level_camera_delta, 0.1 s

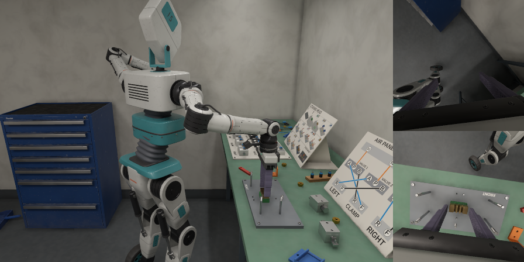R 270 544 972, 0 100 0, 3 0 100, 67. L -243 392 1804, 0 100 0, 58 0 81, 128. Base. Camera 602, 0 29 96, 100 2 0

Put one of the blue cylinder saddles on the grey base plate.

R511467497500511500520 L500500500 B500500500
